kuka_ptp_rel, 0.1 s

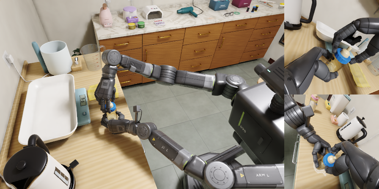R joints 101 32 -40 44 80 -98 -46, 663 -311 994, 1 1 -100, 55 84 1, 46, tips 16 16 125, 24 77 126, 6 77 126, -10 40 66, -21 39 59. L joints 93 -15 -84 47 36 -23 121, 666 -312 926, 10 -93 -36, -99 -11 0, 44, tips 15 -16 124, 24 -74 125, 7 -76 125, -10 -43 56, -22 -42 51. Torso joints 160. Camera 695 267 1618, -22 -68 -70, -95 31 0

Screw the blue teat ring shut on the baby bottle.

R: GRIP(28.0)
R: SET_thumb({thumb_x 2.0, thumb_y 16.1, thumb_z -7.9})
R: SET_index({index_x -1.0, index_y -9.1, index_z -2.9})
R: SET_middle({middle_x 0.0, middle_y -8.1, middle_z -3.1})
R: SET_ring({ring_x 0.0, ring_y 0.0, ring_z -1.0})
R: SET_little({little_x 0.0, little_y -1.0, little_z -1.0})
L: GRIP(29.6)
